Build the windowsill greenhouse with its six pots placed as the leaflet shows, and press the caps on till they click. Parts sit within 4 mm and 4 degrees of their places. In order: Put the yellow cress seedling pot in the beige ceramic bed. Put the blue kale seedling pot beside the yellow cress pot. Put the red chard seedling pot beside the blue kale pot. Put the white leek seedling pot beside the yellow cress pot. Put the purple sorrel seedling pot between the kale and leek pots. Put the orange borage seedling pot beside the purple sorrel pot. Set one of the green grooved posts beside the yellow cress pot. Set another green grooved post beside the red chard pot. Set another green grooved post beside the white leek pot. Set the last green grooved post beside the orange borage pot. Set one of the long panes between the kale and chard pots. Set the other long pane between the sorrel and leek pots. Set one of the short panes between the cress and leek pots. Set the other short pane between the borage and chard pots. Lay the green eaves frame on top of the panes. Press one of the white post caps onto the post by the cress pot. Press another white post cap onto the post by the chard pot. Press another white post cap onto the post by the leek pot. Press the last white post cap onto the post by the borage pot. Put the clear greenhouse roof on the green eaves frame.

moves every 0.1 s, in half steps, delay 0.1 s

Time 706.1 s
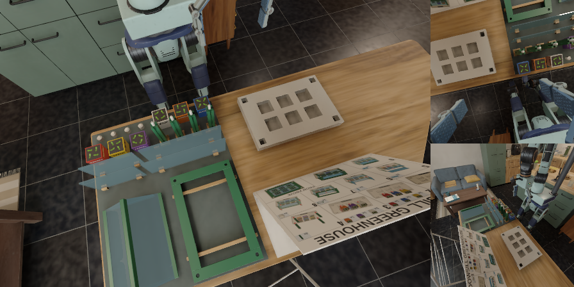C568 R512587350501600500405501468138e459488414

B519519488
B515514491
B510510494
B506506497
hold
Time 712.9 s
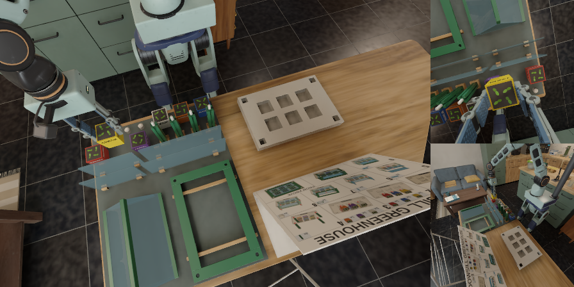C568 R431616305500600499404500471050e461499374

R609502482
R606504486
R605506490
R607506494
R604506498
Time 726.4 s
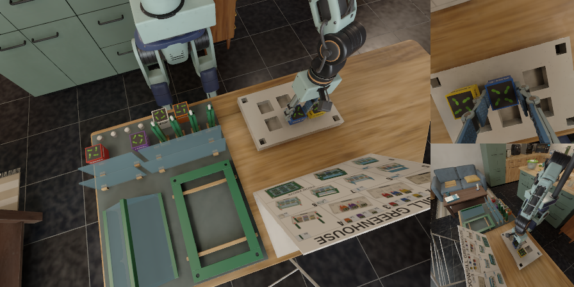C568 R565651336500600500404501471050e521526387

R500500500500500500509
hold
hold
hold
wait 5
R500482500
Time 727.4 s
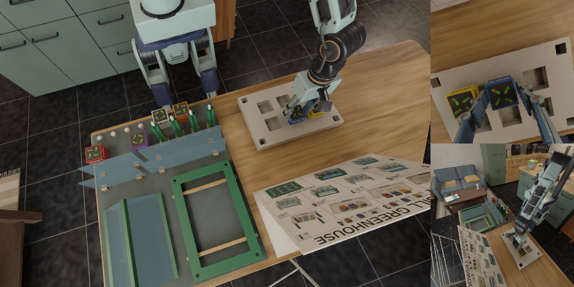C568 R565650336500600500404500471059e521526387

R498460498
R487438494
R470426487
R445432476
R423448466e457458501
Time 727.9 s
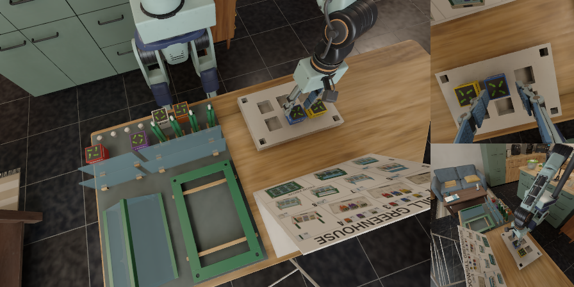C568 R558635333501600500404501471059e513515389

R411470464
R403484461
R401494463
R401498465
R402500467
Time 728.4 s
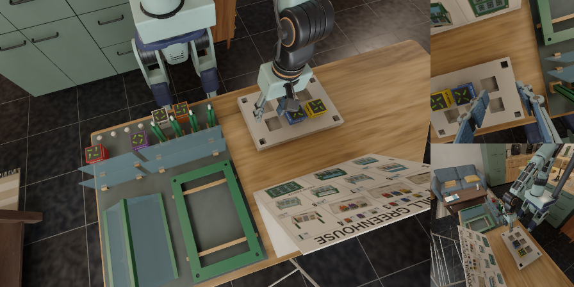C568 R532630323501600500404501471059e501508385

R398500466
R400500468
R398498470
R399498472
R399500474e468494484
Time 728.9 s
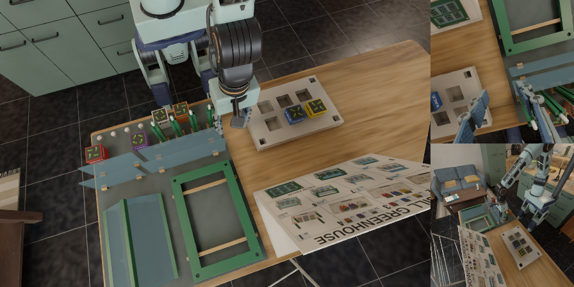C568 R504630314501600500404501471059e489504379

R399500476
R395500476
R394500478
R396500480
R398500482
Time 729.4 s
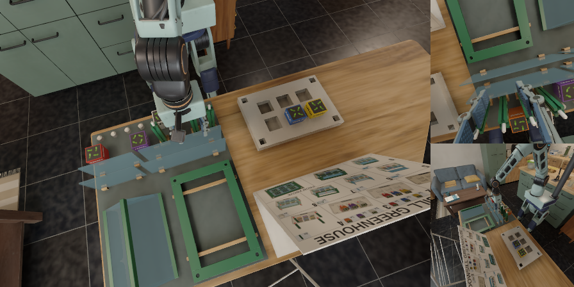C568 R475630308501600500404501471059e478503374

R397500484
R395500486
R396498488
R394498490
R396500492e463510479
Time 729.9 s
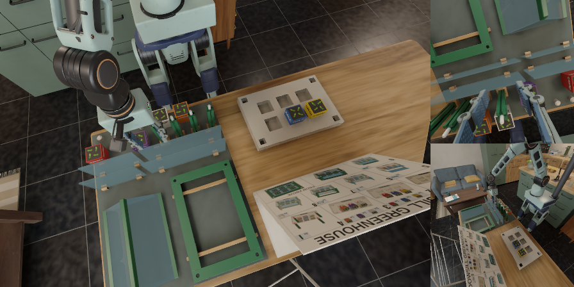C568 R446630304501600500404501471059e465504368

R396500492
R395500494
R395502496
R395504498
R395508498
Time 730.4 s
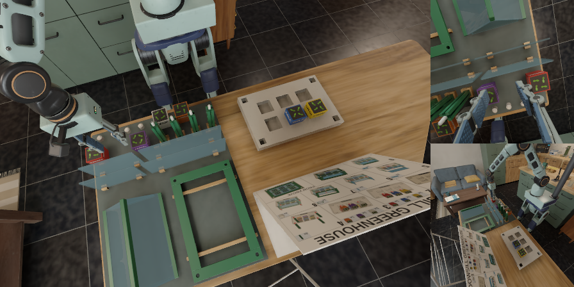C568 R417630303501600500404501471059e452508362

R402514501
R416526504
R439536502
R469538501
R490534500
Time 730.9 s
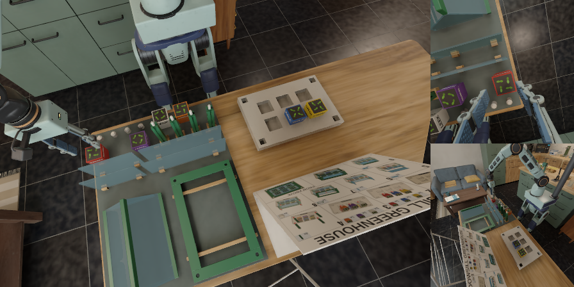C568 R397638303501600500404501471059e441515356

R500520500
hold
R500500500
hold
R500502500
R500512500e503506492
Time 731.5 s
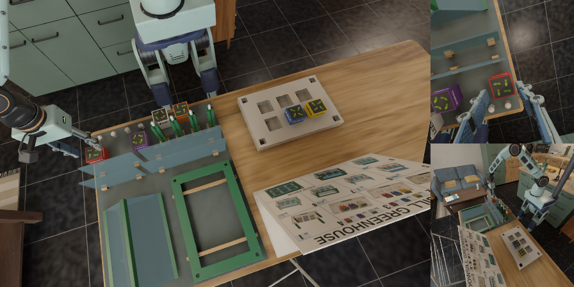C568 R397640303500600500404500471059e440516355

R500524500498500500500e502512488
R500536500e496516487
R500540500
R500532498
R500524500
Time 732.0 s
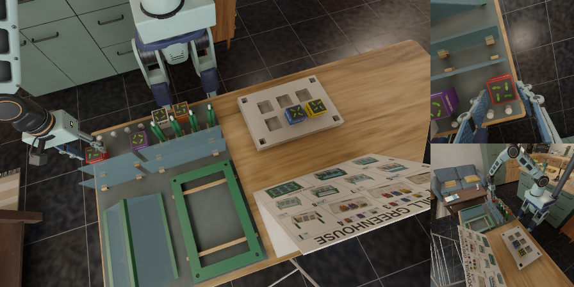C568 R397649303500600499404500471059e439520352

hold
R500504500
hold
R500500500500500500484
hold
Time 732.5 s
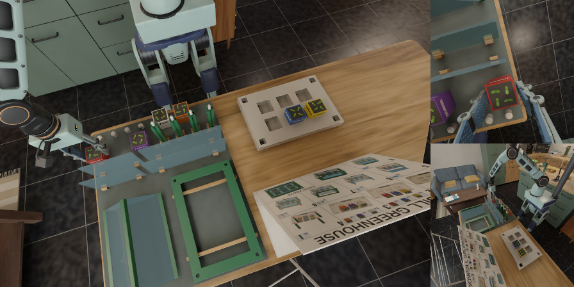C568 R397651303500600499404500471058e439521351

hold
hold
hold
hold
R500500500500500500490
hold
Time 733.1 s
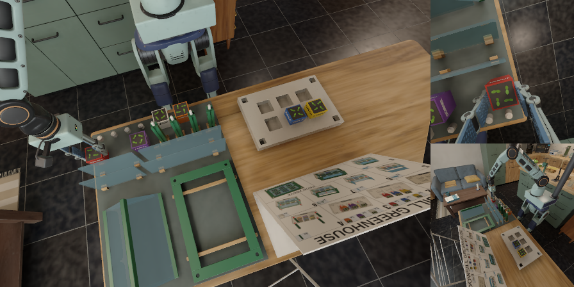C568 R397651303500600499404500471050e439521351

hold
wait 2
R500480500
R500458500
R500430500
R502410498
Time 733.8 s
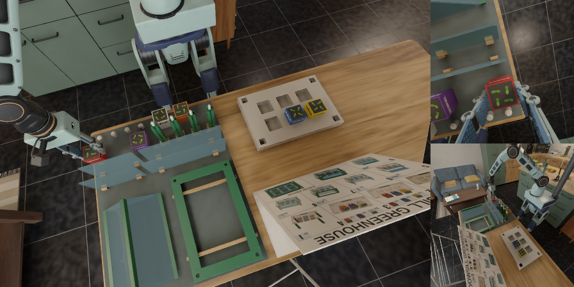C568 R397645303500600499404500471050e441516355

R515402495
R534412492
R557428486
R581450479
R597470476
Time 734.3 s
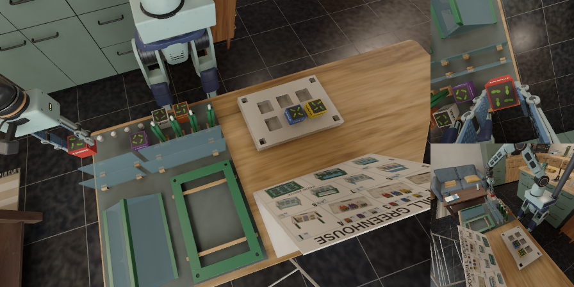C568 R407622301500600499404500471050e450506364

R603488479
R604496484
R608500488e551496509
R609502492
R609502494
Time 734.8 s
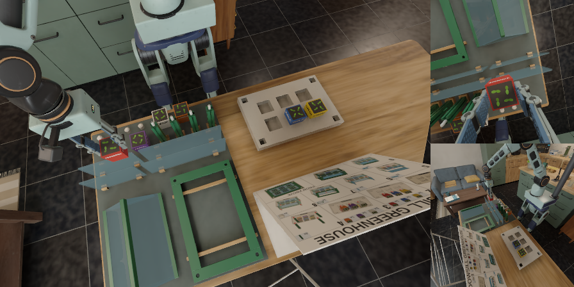C568 R436619296500600499404500471050e463504367

R608502498
R605502502
R606502506
R608502511
R609502515
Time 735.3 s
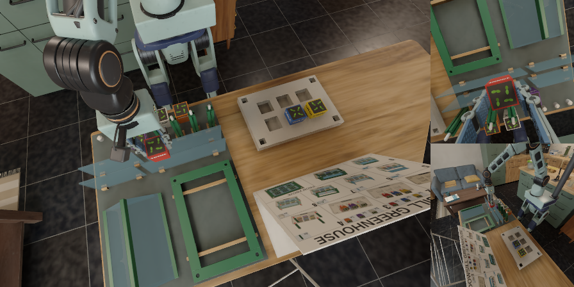C568 R465620296500600499404500471050e474504371

R604500518
R603500524
R605502528
R600502530
R600502533e541504523
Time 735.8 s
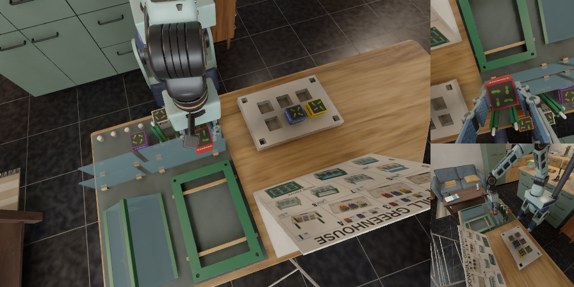C568 R495620303500600499404500471050e484503377

R601502538500500498500
R598502541
R598500545
R593502549
R594506553
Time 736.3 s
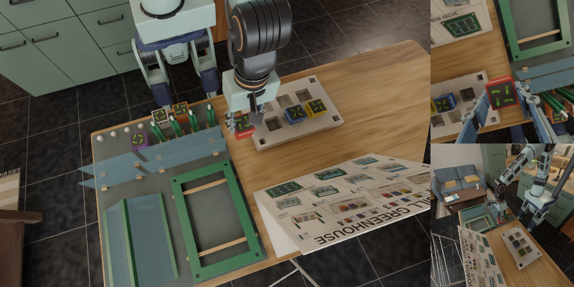C568 R522621314501600499404501471050e494504384

R592514554
R584530553
R573548549
R551566535
R532578524
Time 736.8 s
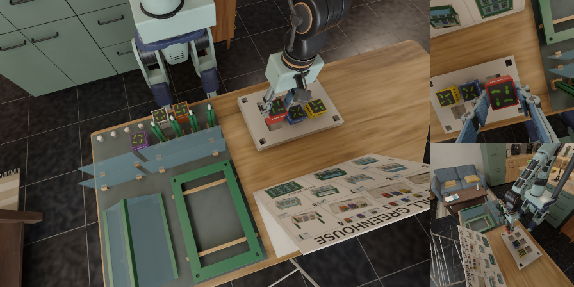C568 R544629328500600499404500471050e505510388

R514568511e532530491
R504544503e519520493
R498522502
hold
hold
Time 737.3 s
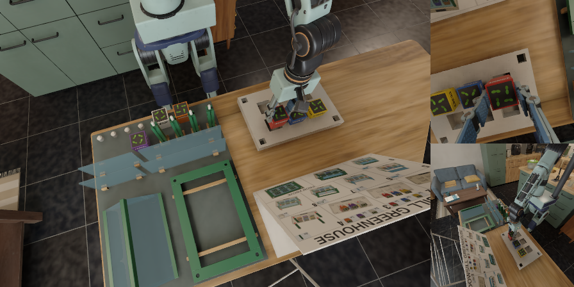C568 R547642330501600499404501471050e510515385

hold
R500510500
R500522500
R500528498
R500528498
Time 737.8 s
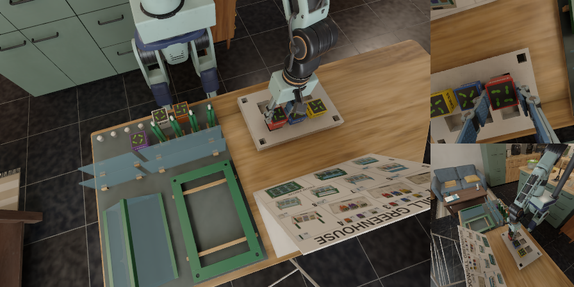C568 R547646330501600500404501471050e511517384

R500526500
R500520500
hold
R500502502
hold
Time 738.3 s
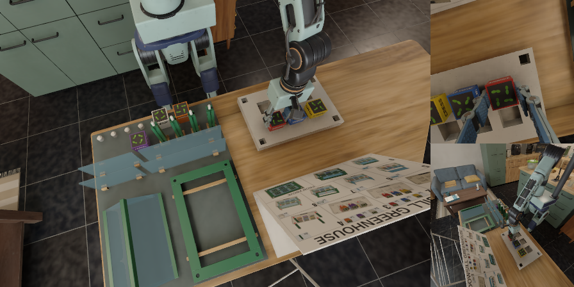C568 R547651330501600499404501471050e513519383

hold
hold
hold
R500500500500500502510
R500500500500500502509
R500500500500500500500
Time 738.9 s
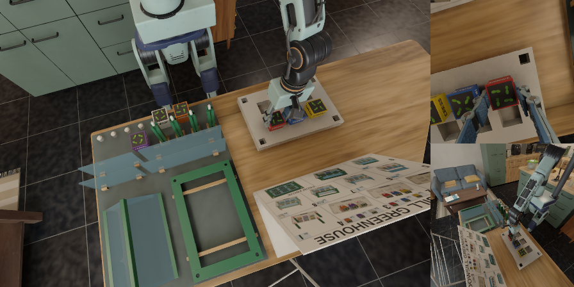C568 R547651330500600499404500471058e513519383

hold
hold
hold
R500482500
R498460502
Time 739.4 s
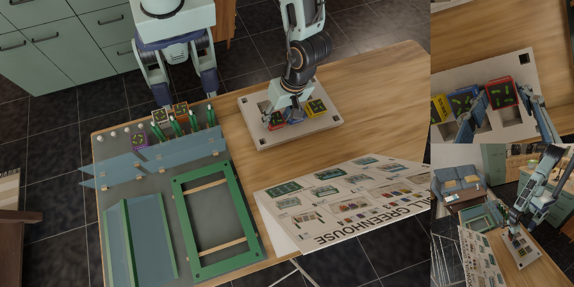C568 R547649330500600499404500471059e512519383

R485440507
R469432517
R445436527
R424452538
R412472540
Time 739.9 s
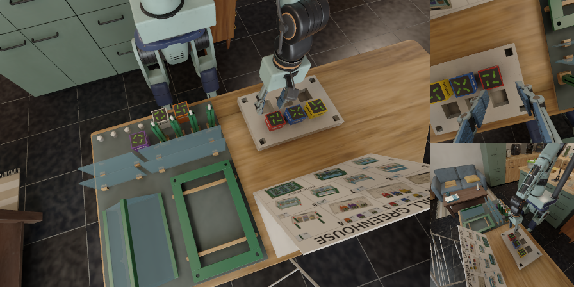C568 R535633336501600499404501471059e500504392

R404488536
R399496531
R398498527
R397500523
R396500516
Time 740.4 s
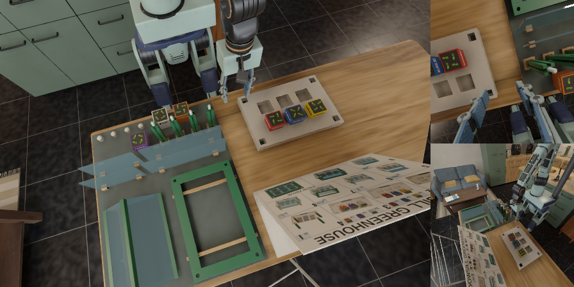C568 R508632345501600499404501471059e484495396

R395500508
R394500502
R393500496
R398500491
R395500486e476498488
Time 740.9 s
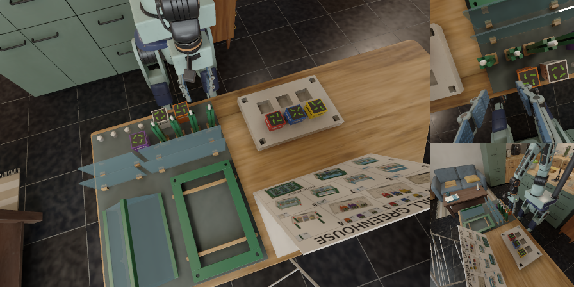C568 R479632345501600499404501471059e471491396

R398502480e481502480
R399508474e481508468
R402512469
R422522472
R445530478
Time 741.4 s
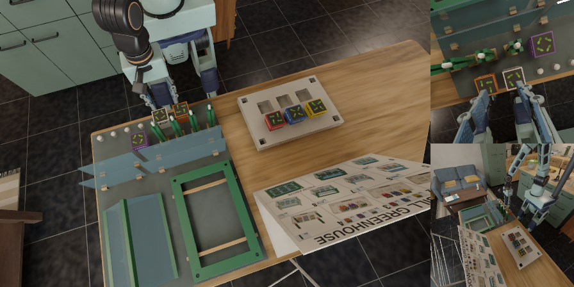C568 R453635338501600499404501471059e465493387

R471534489
R490532496500500502500
R500518500
hold
R500500500
